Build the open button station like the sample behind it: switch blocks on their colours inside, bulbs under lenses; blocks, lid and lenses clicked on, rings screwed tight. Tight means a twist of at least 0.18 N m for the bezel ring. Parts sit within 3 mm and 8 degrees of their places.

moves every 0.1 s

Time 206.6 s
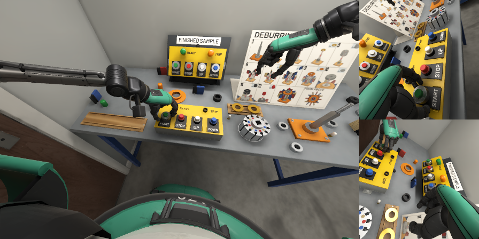C555 R578564345500600500413500549019t515523624i515571626m506543574r490540566l479540559e619530257 L484595323500600499415499448045t515484624i524423625m507424625r490460566l479461559e389517285 E509549

L500499501500460500500e497526501
L500499501501453500500e509521512
L501500501501445500500
L502499501501441500500
L502500501501440500500
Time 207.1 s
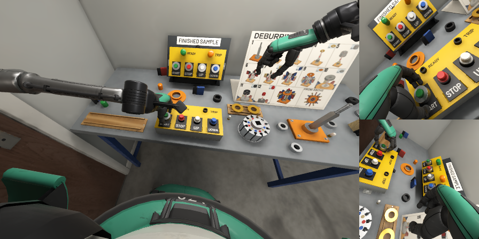C555 R578565346500600500413500549019t515523624i515571626m506543574r490540566l479540559e619531257 L484595324501600499485499401045t515484624i524423625m507424625r490460566l479461559e394527292 E509549

L501500501501440501500e554503541
L501500500500440501500e557503536
L501500500499441502500e557496530
L501502499499441502500e556484524
L501501500499441502500e553472517
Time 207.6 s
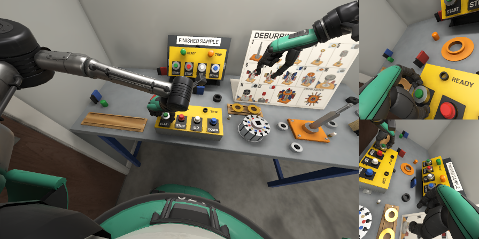C555 R578564345500600500413500549019t515523624i515571626m506543574r490540566l479540559e619530257 L485595324501600500577499436045t515484624i524423625m507424625r490460566l479461559e420525308 E509549

L500499501500447502500e543469509
L500498500500467501500
hold
L499500499
hold
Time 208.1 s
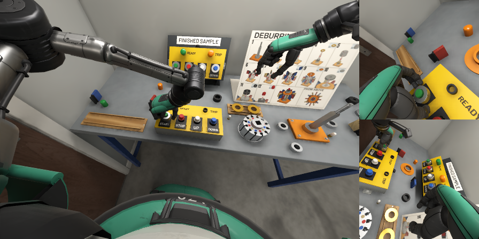C555 R578564346500600500413500549019t515523624i515571626m506543574r490540566l479540559e619531257 L485595324500600500595500470045t515484624i524423625m507424625r490460566l479461559e431518311 E509549

Lt500499500m500501500e502497500
Lt500495500i500506500m500505500
L500500500499502500500i500510500e503492499
L500499500499503500500t500495500i500505500m500505500e502488498
L500499500500505500500t500496500i500505500m500505500e502488498
